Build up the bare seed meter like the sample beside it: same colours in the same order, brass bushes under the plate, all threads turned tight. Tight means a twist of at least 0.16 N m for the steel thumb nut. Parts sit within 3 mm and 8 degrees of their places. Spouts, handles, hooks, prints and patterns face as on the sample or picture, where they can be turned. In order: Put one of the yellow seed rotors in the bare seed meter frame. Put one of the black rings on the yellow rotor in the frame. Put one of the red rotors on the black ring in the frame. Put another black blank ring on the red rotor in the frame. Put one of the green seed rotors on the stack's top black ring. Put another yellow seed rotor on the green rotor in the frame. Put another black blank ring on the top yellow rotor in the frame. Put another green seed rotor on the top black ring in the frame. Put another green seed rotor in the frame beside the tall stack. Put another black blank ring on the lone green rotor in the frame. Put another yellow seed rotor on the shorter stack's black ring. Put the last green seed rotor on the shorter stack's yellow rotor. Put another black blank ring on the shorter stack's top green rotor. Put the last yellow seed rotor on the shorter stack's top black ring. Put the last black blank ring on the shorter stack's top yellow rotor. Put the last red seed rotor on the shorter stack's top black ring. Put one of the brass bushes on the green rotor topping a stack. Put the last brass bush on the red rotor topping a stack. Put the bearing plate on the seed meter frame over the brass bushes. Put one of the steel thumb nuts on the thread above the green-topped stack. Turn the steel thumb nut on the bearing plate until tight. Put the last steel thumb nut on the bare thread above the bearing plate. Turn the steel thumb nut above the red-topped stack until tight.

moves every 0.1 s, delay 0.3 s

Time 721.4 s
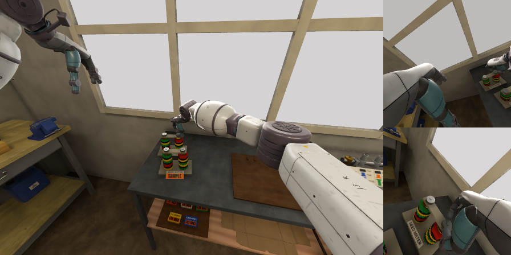C532 R479628441499600500454499589016t525532634i527582636m509554587e565561331 L400532387500600500507500400119t522514652i530370654m506370654e348552293

R501504500499507499500t500502500i500498500
R500503500t500505500i501495500
Rt500505500
Rt500499500i500495500
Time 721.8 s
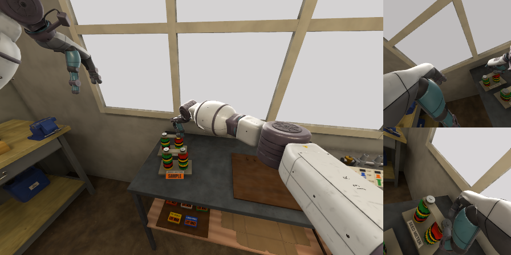C532 R479629441500600500456500590018t524531633i525585635m509554593e565561331 L400532387500600500507500400119t522514652i530370654m506370654e348552293

Ri500495500
hold
Rt501504499i501497499m500500499
Rt501512496i501492496m500500496
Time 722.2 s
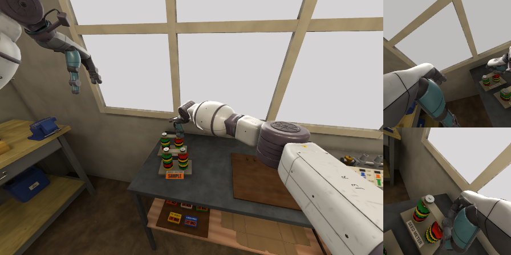C532 R479629441500600500460500591014t524533634i526580635m509554593e564561331 L400532387500600500507500400119t522514652i530370654m506370654e348552294

Rt502519493i503486492m500499496
Rt502519493i503485492m500499496
Rt502520492i504482491m500500496
Rm500500496
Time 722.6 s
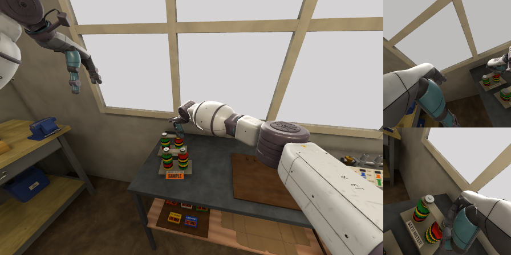C532 R479629441500600499460501591012t524533633i526577635m509554592e564561331 L400532387500600500507500400119t522514652i530370654m506370654e348552293

Rm500500496
Rm500500496
hold
Rm500500496
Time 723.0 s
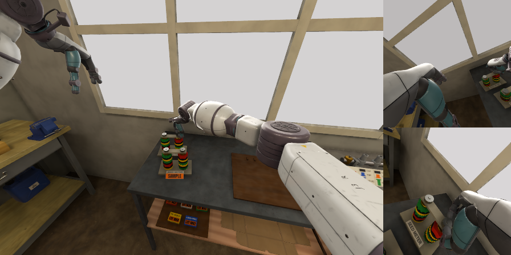C532 R479629442500600500460501592011t525535633i529578635m509554587e564561331 L400532387500600500507500400119t522514652i530370654m506370654e348552293

R499501501500502500500
R499501500500504500500
R499501500500506500500t504519492m500501498
R499501501500506500500
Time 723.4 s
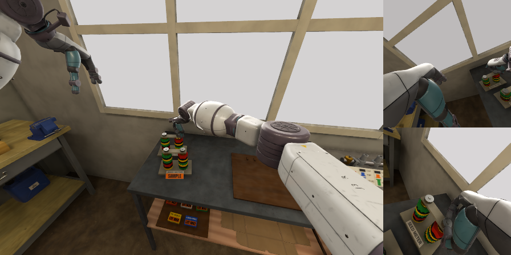C532 R479629441500600500460501592010t523535633i530577635m509554582e564561331 L400532387500600500507500400119t522514652i530370654m506370654e348552293

R499501501500506500500e498495501
R499501501500506500500
R499501501500507500500
R499501501500507500500
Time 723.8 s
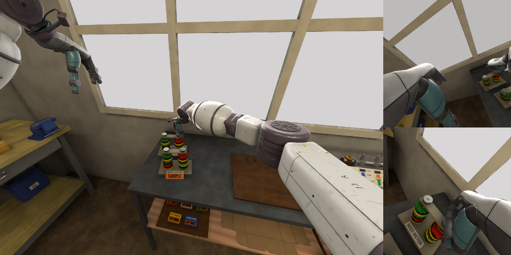C532 R479629441500600500465500594010t523535633i530577635m509555580e564561331 L400532387500600500507500400119t522514652i530370654m506370654e348552293

R499501501500506500500
R499501501500506500500t506519492m500501499
R499501501500508500500
R499501501500511500500
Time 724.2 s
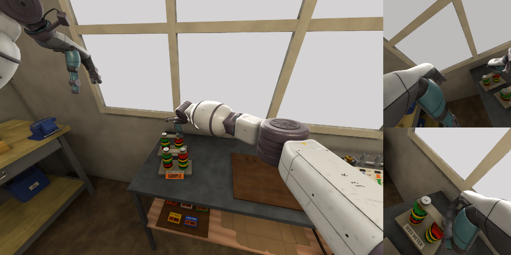C532 R479629441500600500474500597010t523535633i530577635m509555579e563559332 L400532387500600500507500400119t522514652i530370654m506370654e348552294

R499501501500512500500
R499501501500513500500
R500501501500512499500
R500501501500496500500t510519491
